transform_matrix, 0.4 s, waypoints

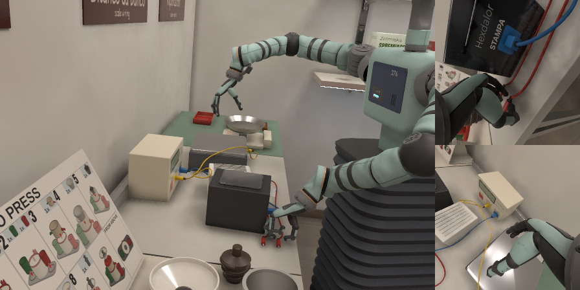R 524 -258 243, -31 20 -93, 95 0 -31, 74, tips 12 -4 105, 18 83 105, 3 83 105. L 449 234 6, 10 32 -94, -96 29 0, 10, tips 14 -23 90, 15 -56 91, 5 -36 62. Base. Camera 802 1128 574, -17 -93 -31, -99 15 8
right matrix: 0.063 0.949 -0.308 0.524 0.979 0.002 0.205 -0.258 0.195 -0.314 -0.929 0.243; gripper: 0.074; thumb: 0.012 -0.004 0.105; index: 0.018 0.083 0.105; middle: 0.003 0.083 0.105
left matrix: -0.277 -0.956 0.098 0.449 -0.900 0.294 0.322 0.234 -0.337 0.001 -0.942 0.006; gripper: 0.010; thumb: 0.014 -0.023 0.090; index: 0.015 -0.056 0.091; middle: 0.005 -0.036 0.062
base: 0.000 0.000 0.000

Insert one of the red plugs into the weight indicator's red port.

right matrix: 0.063 0.949 -0.308 0.524 0.979 0.002 0.205 -0.257 0.196 -0.314 -0.929 0.243; thumb: 0.013 -0.004 0.105; index: 0.018 0.082 0.105; middle: 0.003 0.082 0.105
left matrix: -0.277 -0.956 0.099 0.448 -0.900 0.294 0.321 0.234 -0.336 0.000 -0.942 -0.002; index: 0.014 -0.056 0.091
